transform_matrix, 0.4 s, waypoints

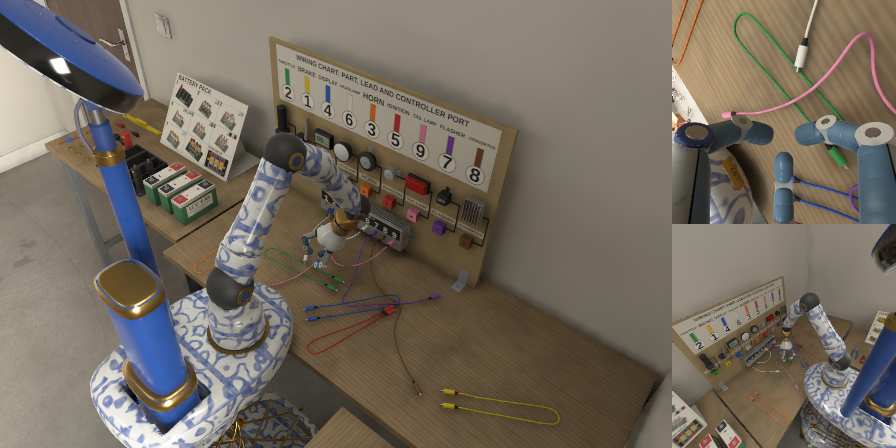R 400 54 93, -24 43 -87, 28 -83 -49, 23, tips 0 -19 133, 17 10 132, -17 10 132. Base. Camera -415 -755 1236, 56 50 -66, 67 -74 1
matrix: 0.930 0.277 -0.242 0.400 0.359 -0.829 0.430 0.054 -0.082 -0.486 -0.870 0.093; gripper: 0.023; thumb: 0.000 -0.019 0.133; index: 0.017 0.010 0.132; middle: -0.017 0.010 0.132
base: 0.000 0.000 0.000

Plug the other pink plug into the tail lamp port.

matrix: 0.485 0.733 -0.477 0.323 0.874 -0.423 0.240 0.099 -0.026 -0.533 -0.846 0.073
